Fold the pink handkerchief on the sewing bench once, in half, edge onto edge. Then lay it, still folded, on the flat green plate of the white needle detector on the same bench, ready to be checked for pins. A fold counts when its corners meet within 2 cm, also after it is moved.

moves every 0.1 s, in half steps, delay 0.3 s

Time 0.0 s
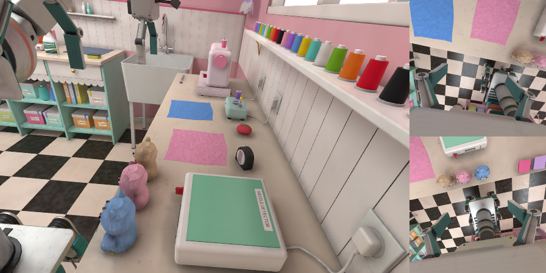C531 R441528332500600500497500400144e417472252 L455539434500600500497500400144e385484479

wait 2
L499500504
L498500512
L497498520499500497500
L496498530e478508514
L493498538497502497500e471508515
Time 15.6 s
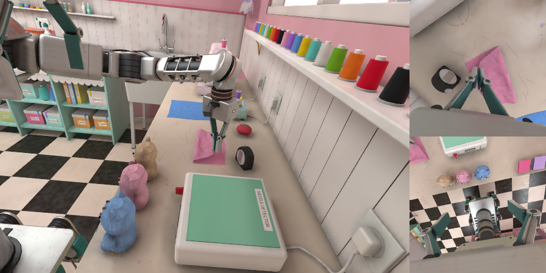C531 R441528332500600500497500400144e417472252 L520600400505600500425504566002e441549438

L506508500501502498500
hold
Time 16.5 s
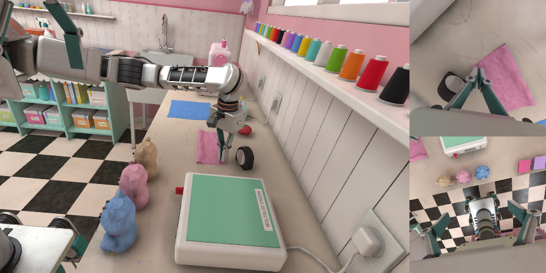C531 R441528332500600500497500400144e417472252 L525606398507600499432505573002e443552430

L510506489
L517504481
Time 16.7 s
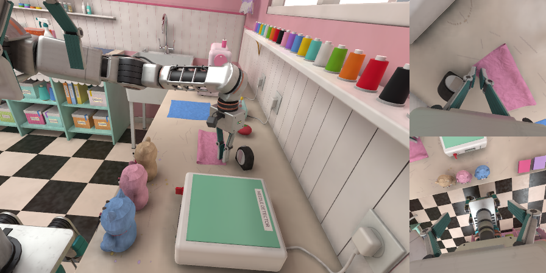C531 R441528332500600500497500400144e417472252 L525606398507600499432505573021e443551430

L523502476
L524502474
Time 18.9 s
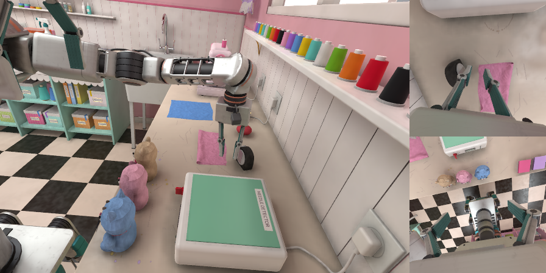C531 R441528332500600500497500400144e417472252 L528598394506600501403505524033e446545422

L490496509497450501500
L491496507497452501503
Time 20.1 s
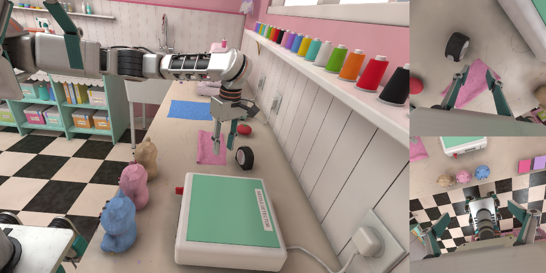C531 R441528332500600500497500400144e417472252 L523596398503600502417504444048e445544429

L488496509497452501500
L490496509499452502500
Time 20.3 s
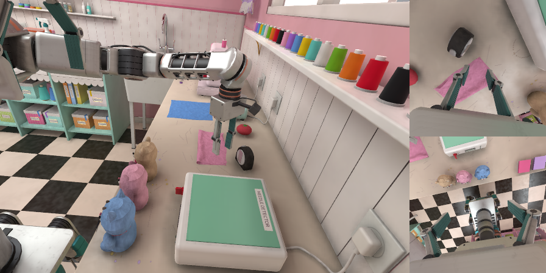C531 R441528332500600500497500400144e417472252 L523596398503600502426503432048e444543430

L491496507499452502500
L491496507499452502504
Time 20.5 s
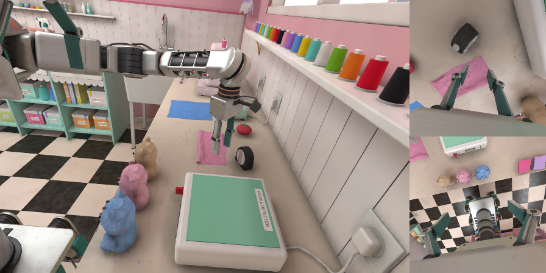C531 R441528332500600500497500400144e417472252 L522595399502600501436502423053e444542431

L491496507497452501500
L491496507497452501500
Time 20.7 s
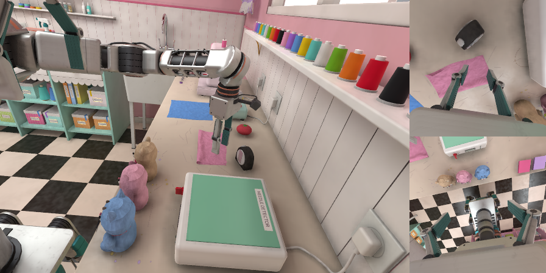C531 R441528332500600500497500400144e417472252 L521595400502600501448502415053e444542433

L491496507497454501500
L492498506497458501504
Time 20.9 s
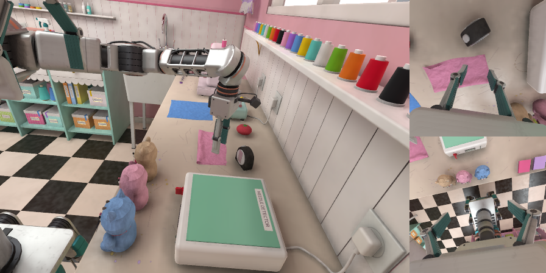C531 R441528332500600500497500400144e417472252 L520595400501600501460502408057e444541434

L494498504497464501500
L494498504500470500500
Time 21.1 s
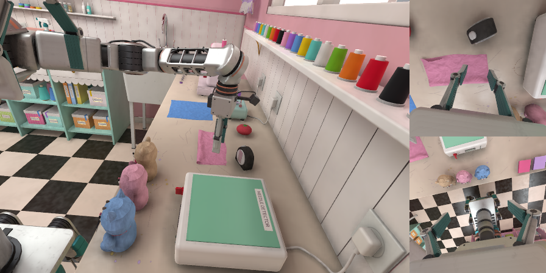C531 R441528332500600500497500400144e417472252 L519594401501600501473501404057e443540435

L496498505500480500500
hold
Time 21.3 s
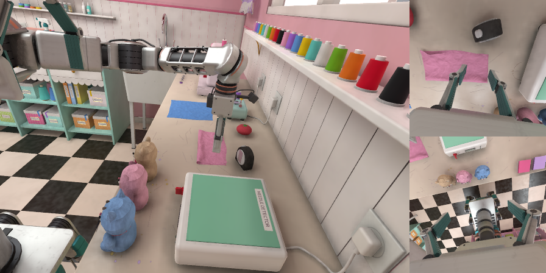C531 R441528332500600500497500400144e417472252 L519594402500600500485500401061e443540436

hold
hold
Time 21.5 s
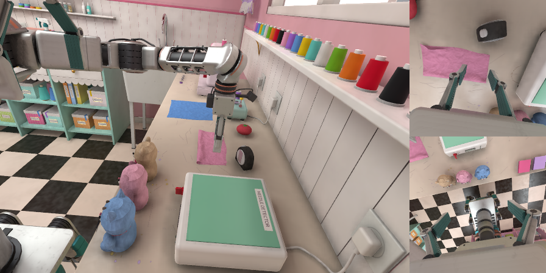C531 R441528332500600500497500400144e417472252 L518594402500600500493500400061e443540437

hold
L503516499500498500484
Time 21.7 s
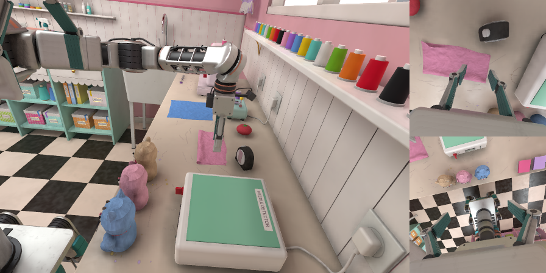C531 R441528332500600500497500400144e417472252 L518594402500600500496500400061e442539438

L504534499500496500500
L504556499
L506568500500496500500
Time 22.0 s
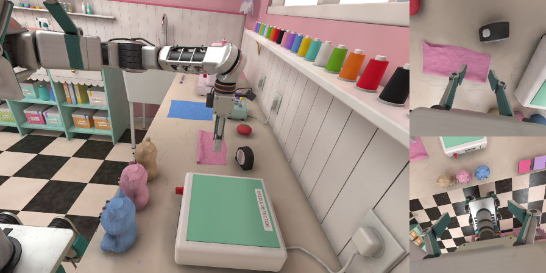C531 R441528332500600500497500400144e417472252 L518594402500600500496500400061e442539438

L504566499
L503554499
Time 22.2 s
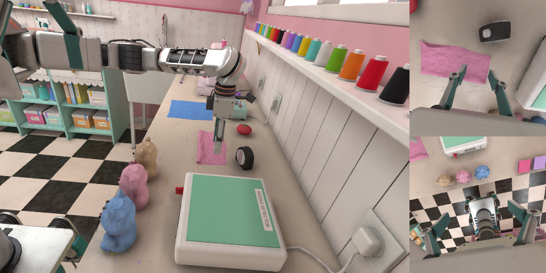C531 R441528332500600500497500400144e417472252 L519597402500600500498500400057e442540437

L500534500
L500518500
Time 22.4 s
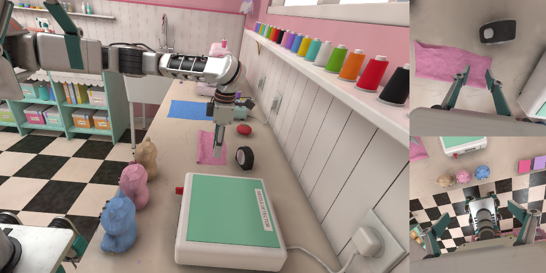C531 R441528332500600500497500400144e417472252 L519603402500600500499500400045e442543437

hold
hold
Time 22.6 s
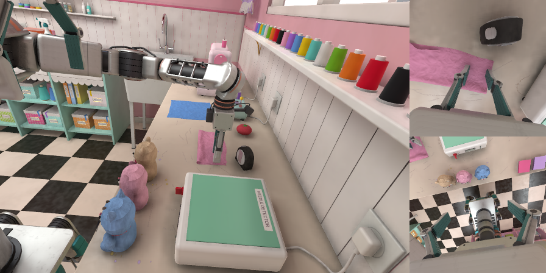C531 R441528332500600500497500400144e417472252 L519607402500600500499500400045e442546436

L500510500
hold
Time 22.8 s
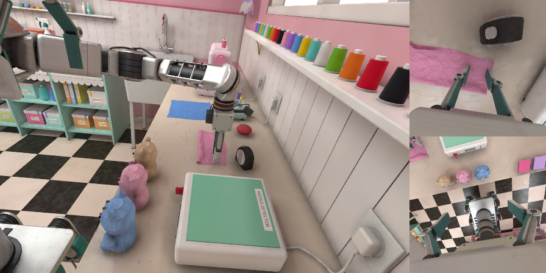C531 R441528332500600500497500400144e417472252 L519607402500600500499500400045e442546436

L499510502500498500490
L499510502500498500490
L501510504500500500490
L500510506502500501490
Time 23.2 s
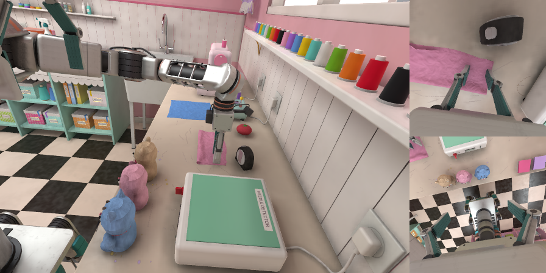C531 R441528332500600500497500400144e417472252 L519607402500600500499500400045e442546436

L500510506502500501490
L499510508502500501490
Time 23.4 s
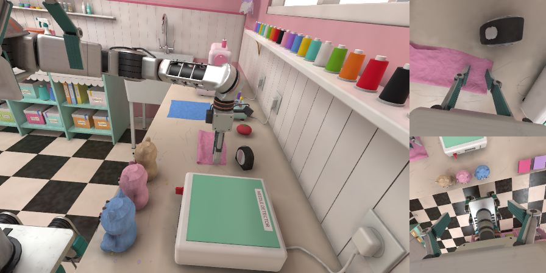C531 R441528332500600500497500400144e417472252 L519607402501600499499499400037e442546437

L499510508502500501490
L499508508502500501491
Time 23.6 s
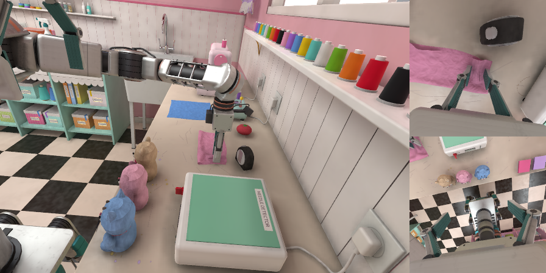C531 R441528332500600500497500400144e417472252 L519607402501600500499500400028e442546437

L500498506500500500492
L500478500500500500495
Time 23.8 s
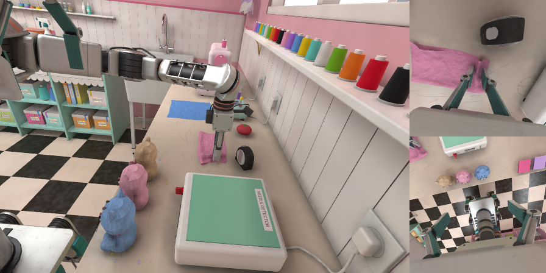C531 R441528332500600500497500400144e417472252 L519608402501600500499500400018e442546437

L499458496
L500446489
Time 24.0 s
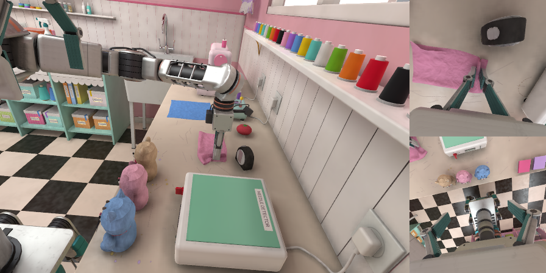C531 R441528332500600500497500400144e417472252 L519608403501600500499500400009e442547437

L500450489
hold
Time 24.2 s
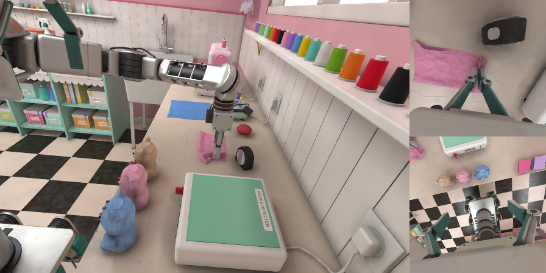C531 R441528332500600500497500400144e417472252 L519607403500600500499500400003e442546437

L501488498501500503500
hold
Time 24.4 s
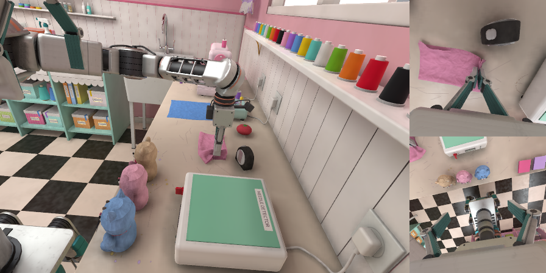C531 R441528332500600500497500400144e417472252 L519603402501600500499500400003e442544437

L500498500
hold
